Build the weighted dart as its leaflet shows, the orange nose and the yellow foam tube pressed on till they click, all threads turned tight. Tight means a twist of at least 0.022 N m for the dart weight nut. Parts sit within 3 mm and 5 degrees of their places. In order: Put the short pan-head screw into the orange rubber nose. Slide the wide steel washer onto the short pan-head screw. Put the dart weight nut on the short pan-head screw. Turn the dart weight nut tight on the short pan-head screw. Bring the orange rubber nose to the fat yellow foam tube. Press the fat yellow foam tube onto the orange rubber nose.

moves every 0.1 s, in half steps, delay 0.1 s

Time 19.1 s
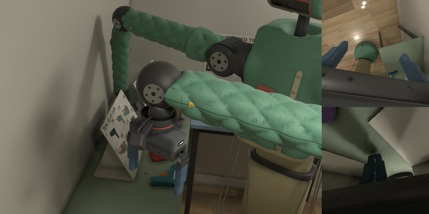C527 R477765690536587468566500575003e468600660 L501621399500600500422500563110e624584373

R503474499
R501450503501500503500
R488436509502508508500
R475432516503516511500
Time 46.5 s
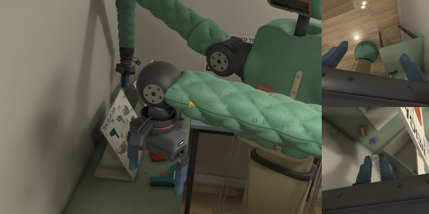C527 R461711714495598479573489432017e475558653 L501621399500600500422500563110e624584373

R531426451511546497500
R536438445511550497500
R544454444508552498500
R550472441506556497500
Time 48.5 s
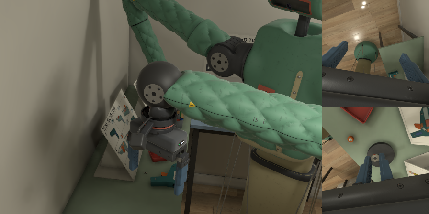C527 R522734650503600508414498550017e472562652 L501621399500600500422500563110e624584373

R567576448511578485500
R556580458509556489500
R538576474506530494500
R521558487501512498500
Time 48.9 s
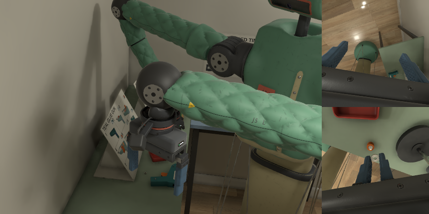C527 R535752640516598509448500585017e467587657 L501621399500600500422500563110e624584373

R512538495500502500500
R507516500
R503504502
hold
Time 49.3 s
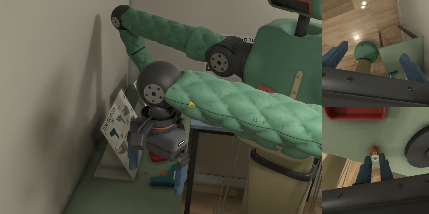C527 R536759639517598509450500587017e467599659 L501621399500600500422500563110e624584373

hold
R504500500
R506506501
R505508503
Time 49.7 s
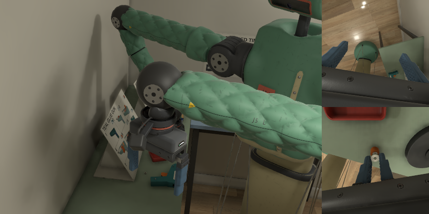C527 R536760639517598509450500587017e467599659 L501621399500600500422500563110e624584373

R503506502
R502506501
R502508501
R503506502
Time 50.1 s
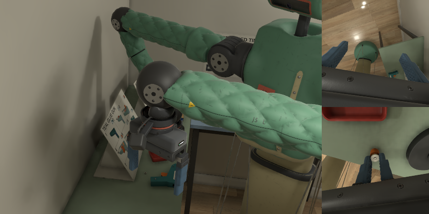C527 R536762639517598509450500587017e467601659 L501621399500600500422500563110e624584373

hold
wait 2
R503500502500500500510
R503500502500502500509
hold
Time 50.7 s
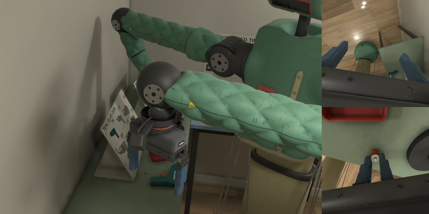C527 R536762639517598509450500587017e467602659 L501621399500600500422500563110e624584373

R503500502500500500500
hold
R503498499
R501484498500500500494
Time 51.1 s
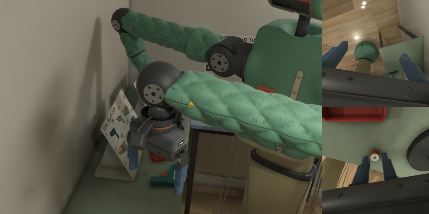C527 R536763639517598509451500587026e467602659 L501621399500600500422500563110e624584373

R498460496
R486448485501506503500e505438499
R470448464501520505500e507438495
R453460445502532508500
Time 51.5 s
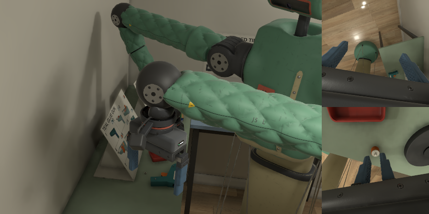C527 R535756637517598509452500588020e467595659 L501621399500600500422500563110e624584373

R440472428503542511500
R432484413499548513500
R431494412499550513500
R429502411499552513500
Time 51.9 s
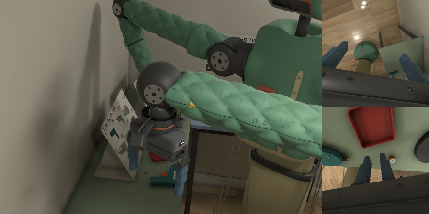C527 R522750622511599506480496598020e468586658 L501621399500600500422500563110e624584373

R433506411497550512500
R432510413497548512500
R432516413496550511500
R443520423495542509500
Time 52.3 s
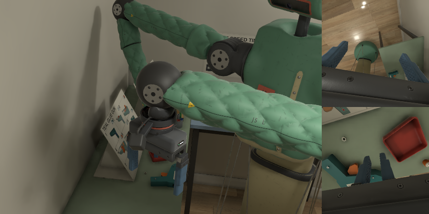C527 R506751603504600503519497598020e468591659 L501621399500600500422500563110e624584373

R458524441497528505500
R475520467501514503500
R492508486499506502500
R501498498499502502500
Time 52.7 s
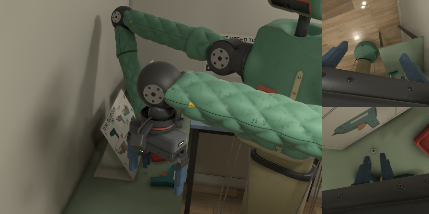C527 R496757589501600500541499591020e467601659 L501621399500600500422500563110e624584373

hold
R503498502
R502498501
R501498498 B500500499
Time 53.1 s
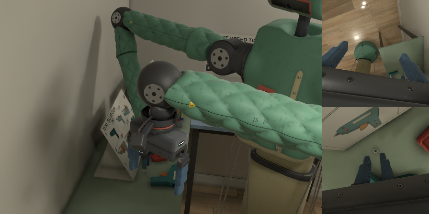C527 R496757589500600500542500591020e467601659 L501621399500600500422500563110e624584373

R502498497 B500500498
R500498496500498500500 B499500497
R500498493 B499500497
R500498491499498502500 B499500496
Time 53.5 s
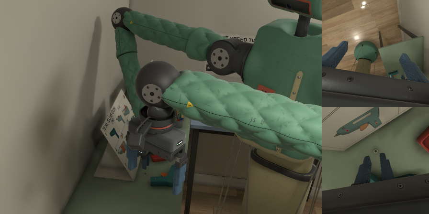C527 R496757589500600500542500591020e467602660 L500621400500600500422500563110e623584373

R500498488 B498500494
R499496486500498500500 B498500494
R495496484500496500500 B498500493
R494498481500496500500 B498500492
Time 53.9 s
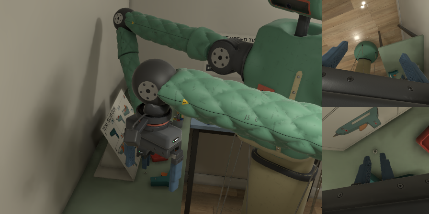C527 R496757589500600500542500591020e469603663 L498621402500600500423500564110e621584374

R494498481500496500500 B498500491
R495498479500496500500 B498500490
R494498477500496500500 B497500489
R495498475500496500500 B497500489
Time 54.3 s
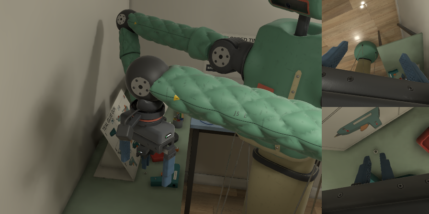C527 R496757589500600500541500591020e472606667 L495621407500600500425500566110e617584375

R494496472499494502500 B497500488
R493496470499494502500 B497500487
R491498469500496500500 B496500486
R491498467502494501500 B496500486
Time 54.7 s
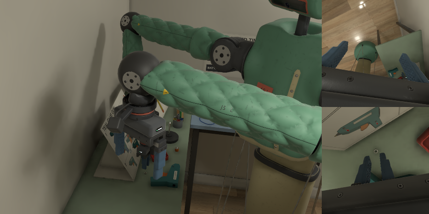C527 R496757589500600500541500591020e477610673 L491621413500600500428500569110e611584376

R490496465500494500500 B496500485
R488496462500494500500 B496500484
R490498463500494500500 B496500484
R488498460499492502500 B495500482
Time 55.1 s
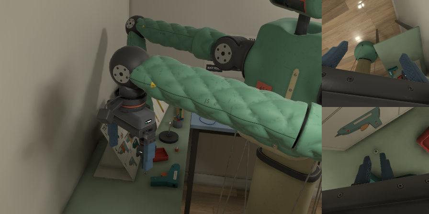C527 R496757589500600500541500591020e482616680 L486621420500600500431500572110e605584379

R488498461499492502500 B495500482
R489498457500492500500 B495500481
R486496457500492500500 B495500481
R486496455500492500500 B495500480
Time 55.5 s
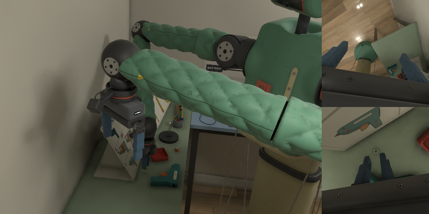C527 R496757589500600500541500591020e490623688 L480621430500600500435500576110e597584382

R486498453500492500500 B495500479
R486498451499492502500 B495500480
R484498449499492502500e483550472 B494500479
R485496450500492500500 B494500478
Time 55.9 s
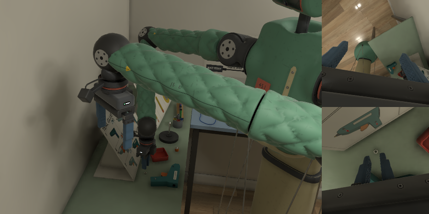C527 R496757589500600500541500591020e498633694 L474621441500600500439500580110e588584386

R485496448500492500500 B494501478
R484498449500492502500 B494501477
R484498447500490502500 B494500476
R483496445500490500500 B494500477
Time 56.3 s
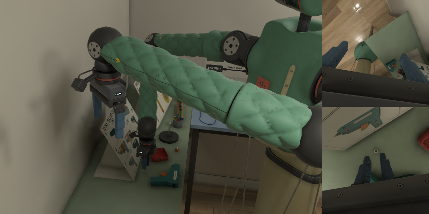C527 R496757589500600500542500591020e506642700 L469621454500600500445500584110e579584391

R482498446500490500500 B494500477
R481498444500490500500 B494500475
R484496445500492500500 B494500476
R484496441500490502500 B493500476
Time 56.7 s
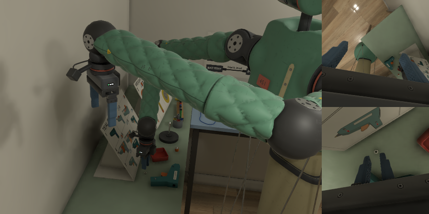C527 R495757589500600500541500591020e515652703 L464621468500600500451500587110e569584398

R483498442500490502500 B493500475
R484498444502490500500 B493500475
R482496444500490500500 B494500475
R482498441500490500500 B494500474
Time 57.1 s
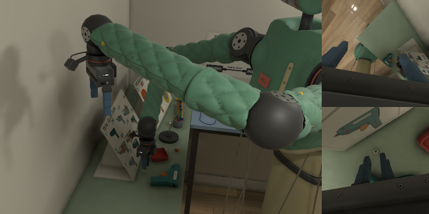C527 R496757589500600500541500591020e523662705 L461621483500600500458500591110e560584405

R480496441500490502500 B493500475
R481496442500490502500 B493500475
R482496440500490500500 B493501474
R483496442500490500500 B494501475
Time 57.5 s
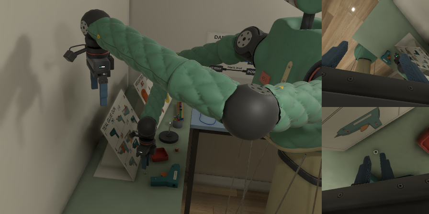C527 R495757589500600500541500591020e532670706 L457621498500600500465500594110e550584413

R482496439500490502500 B493500474
R481498439500490502500 B493500475
R482498441500490500500 B493500475
R481496442500490500500 B494500474
